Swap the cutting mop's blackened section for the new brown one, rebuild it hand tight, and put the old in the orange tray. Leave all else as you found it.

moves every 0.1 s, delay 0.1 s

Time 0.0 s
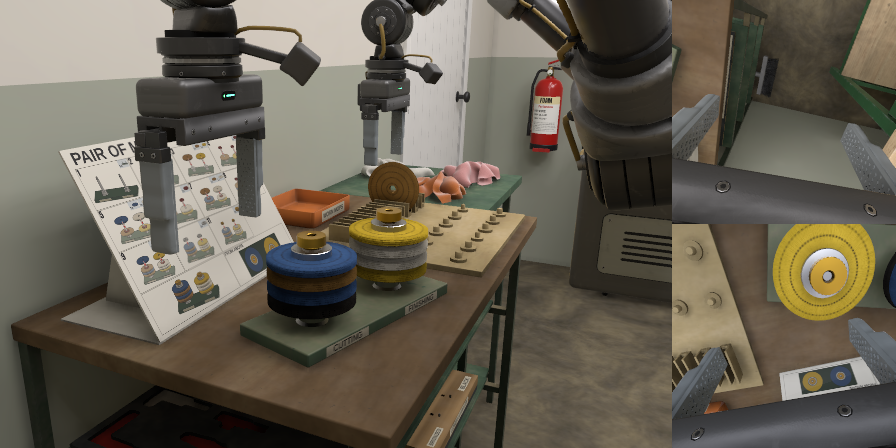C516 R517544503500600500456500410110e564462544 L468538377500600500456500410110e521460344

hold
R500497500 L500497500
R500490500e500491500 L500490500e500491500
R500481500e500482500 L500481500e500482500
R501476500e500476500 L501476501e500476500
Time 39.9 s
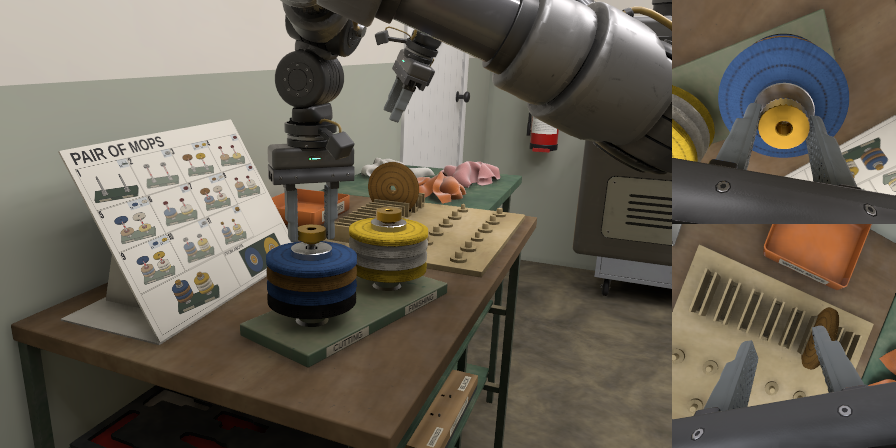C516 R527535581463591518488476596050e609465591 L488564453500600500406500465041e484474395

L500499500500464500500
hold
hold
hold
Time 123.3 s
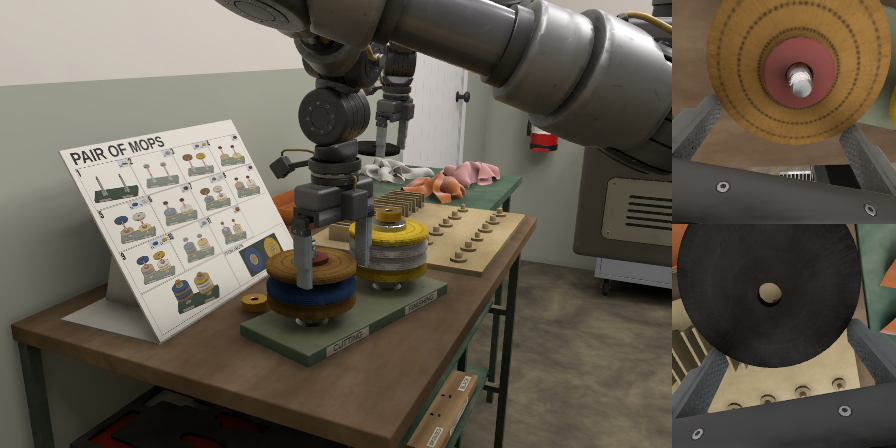C516 R532561620494600506551497586107e592481593 L496575446500600500568500574107e482481392

hold
hold
L500500500500500500514
hold
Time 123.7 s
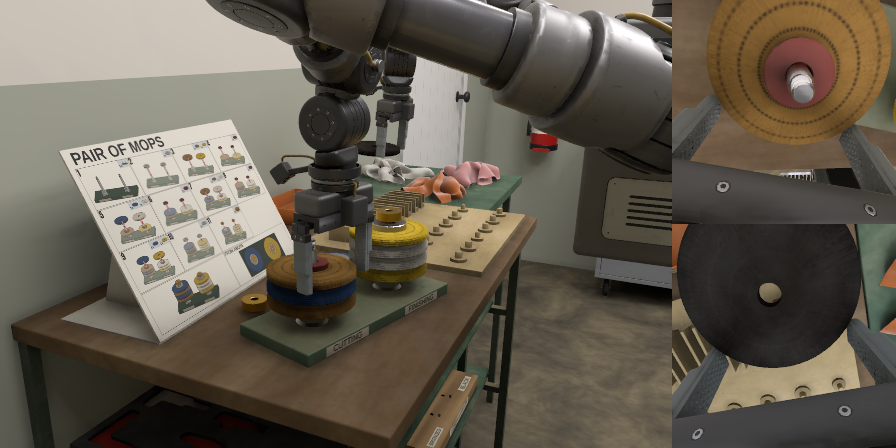C516 R532561620494600506551497586107e592481593 L496576446500600500567500574107e481482392

L501500499
L504500496
L506498494
L504488496
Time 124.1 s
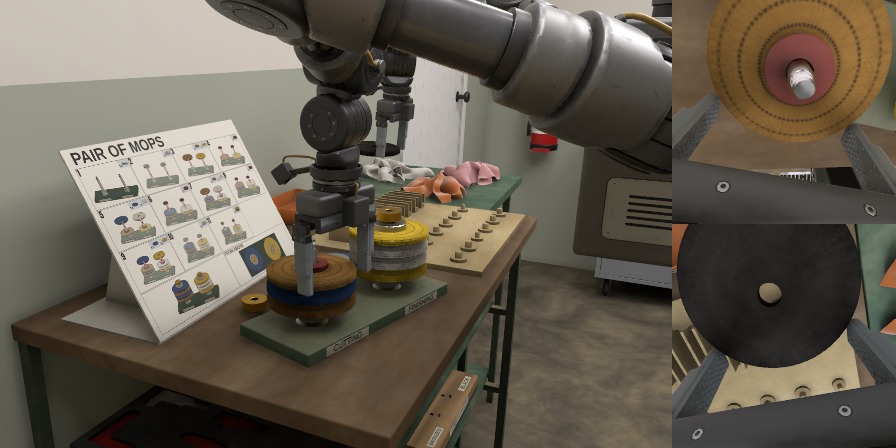C516 R532562620494600506551497586107e592481593 L497577445500600500567500574110e481482392

L499478502500502500500
L488479518500514500500
L476487534500527500500e504490528
L467495545499535500500
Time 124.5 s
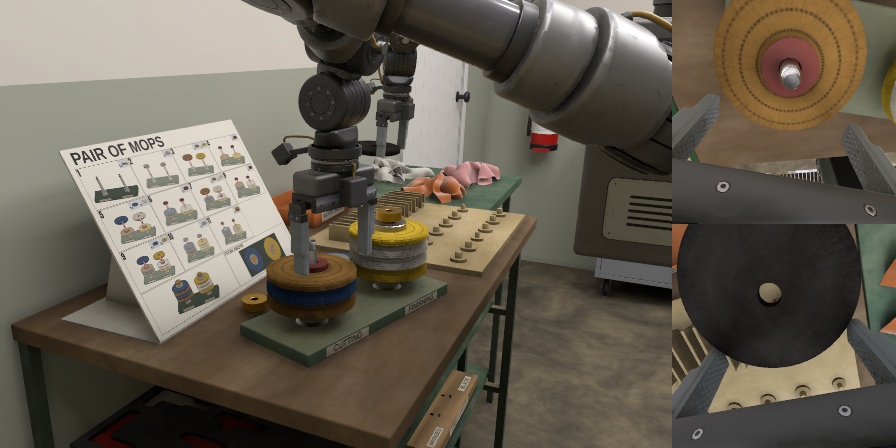C516 R532561620494600506551497586107e592481593 L495570448500600500576500565110e483478391

L466499549500536500500
L470500552500538500500
L477500553501539500500
L486500556501540501500
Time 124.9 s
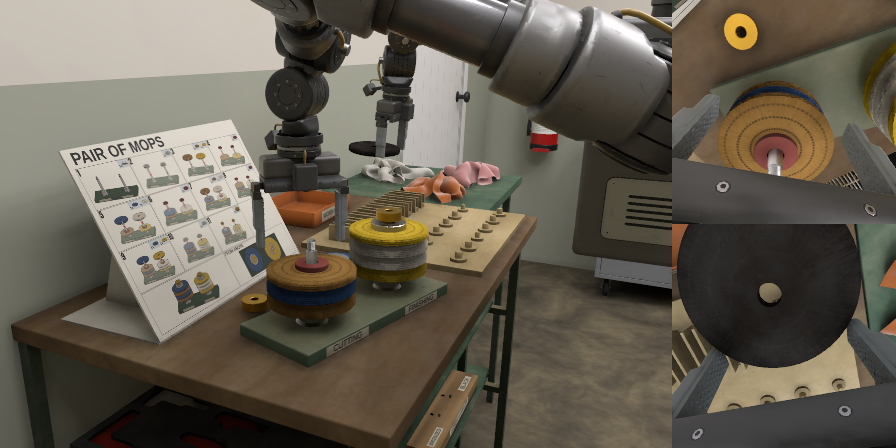C516 R532562620494600506551497586107e592481593 L482569468501600499598499521110e484477408

L495500558501540501500
L505500559500539501500
L512500558500538501500e527498557
L516502558501538500500e531500556
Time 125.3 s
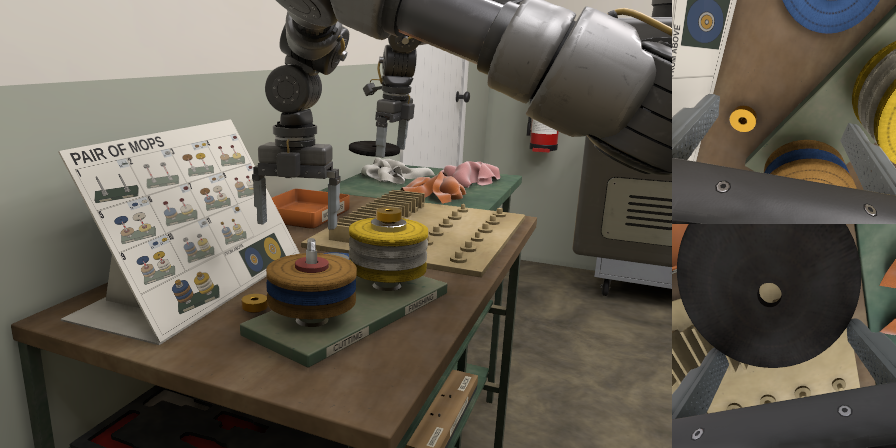C516 R532562620494600506551497586107e592481593 L481569491500600499594499467110e491477431

L515506553501535500500
L511524536501524500500
L505542517
L500547503
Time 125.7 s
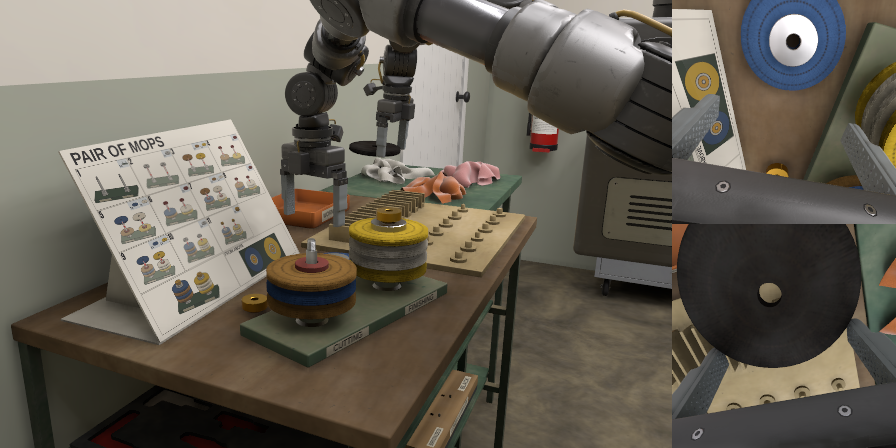C516 R532562620494600506551498586107e592481593 L487575509500600500574499432110e502480451

L499537499e491531503
L499520499e493520500
L501507499500500501500e496510499
Le500500500
